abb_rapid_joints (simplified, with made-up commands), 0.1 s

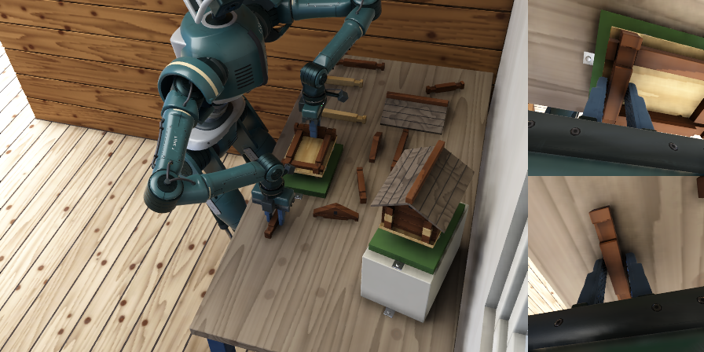R joints 63 71 -90 129 -114 76 -34, 313 -272 14, 0 0 -100, 100 9 0, 27. L joints 96 21 -106 124 -93 76 -68, 300 33 101, 0 0 -100, 16 -99 0, 24. Torso joints 383. Base. Camera 924 -1248 1359, -38 59 -71, 88 47 -8
T_ROB_R: MoveAbsJ [62.5,71.0,-90.0,129.1,-114.1,76.0,-33.8], v10, fine, tool0;
T_ROB_R: g_MoveTo 26.9;
T_ROB_L: MoveAbsJ [96.1,20.8,-105.7,123.9,-92.5,75.5,-68.4], v10, fine, tool0;
T_ROB_L: g_MoveTo 24.3;
Set_torso [382.8];
Set_base [0.0,0.0,0.0];

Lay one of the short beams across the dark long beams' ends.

T_ROB_R: g_MoveTo 0.4;
T_ROB_L: MoveAbsJ [96.1,20.8,-105.7,123.9,-92.7,75.4,-68.3], v20, fine, tool0;
T_ROB_L: g_MoveTo 31.4;
Set_base [0.1,0.0,0.0];
